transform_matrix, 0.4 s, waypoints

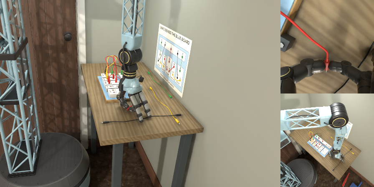R 494 -342 14, 3 -4 -100, 57 -82 5, 4, tips 0 -16 157, 30 106 172, 0 11 159, -30 106 171. Camera 265 -1342 616, 24 86 -44, 97 -23 8
matrix: 0.819 0.573 0.029 0.494 0.574 -0.818 -0.039 -0.342 0.002 0.049 -0.999 0.014; gripper: 0.004; thumb: 0.000 -0.016 0.157; index: 0.030 0.106 0.172; middle: 0.000 0.011 0.159; ring: -0.030 0.106 0.171

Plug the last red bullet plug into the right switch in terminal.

matrix: 0.819 0.574 0.026 0.485 0.574 -0.818 -0.036 -0.348 0.000 0.044 -0.999 0.026; gripper: 0.000; thumb: 0.000 -0.002 0.149; index: 0.030 0.099 0.175; middle: 0.000 -0.011 0.146; ring: -0.030 0.100 0.174
